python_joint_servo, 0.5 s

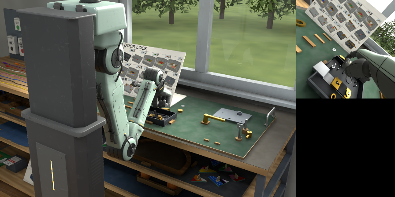R joints -3 8 130 4 -101 -4, 551 61 35, 1 0 -100, 99 17 1, 0, tips 41 93 113, 37 131 145, 7 48 77, -14 45 71. Torso joints 566. Base. Camera -800 -758 735, 78 51 -37, 55 -83 1
arm.servo_j([-0.058, 0.144, 2.271, 0.071, -1.763, -0.072])
arm.gripper.move(0.000)
arm.move_thumb(0.041, 0.093, 0.113)
arm.move_index(0.037, 0.131, 0.145)
arm.move_middle(0.007, 0.048, 0.077)
arm.move_ring(-0.014, 0.045, 0.071)
torso.move(0.566)
base.move(0.000, 0.000, 0.000)

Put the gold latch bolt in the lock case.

arm.servo_j([-0.062, 0.193, 2.204, 0.065, -1.751, -0.071])
arm.move_index(0.037, 0.131, 0.146)
